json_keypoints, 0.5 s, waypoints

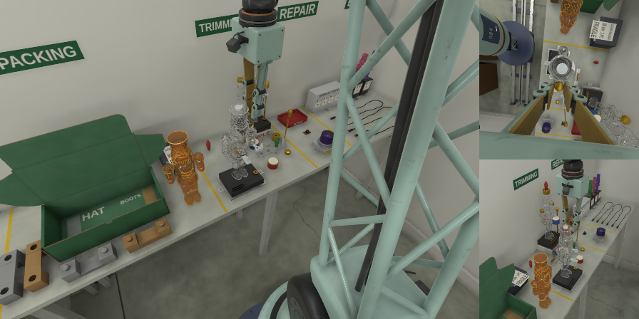R 566 -187 1073, 0 0 -100, 100 -1 0, 25. Camera 49 169 1486, 60 -36 -72, -51 -86 0
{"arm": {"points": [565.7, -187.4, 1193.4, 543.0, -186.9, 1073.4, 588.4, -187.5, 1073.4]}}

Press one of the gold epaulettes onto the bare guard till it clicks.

{"arm": {"points": [564.6, -187.8, 1181.4, 554.7, -187.6, 1061.4, 574.7, -187.9, 1061.4]}}
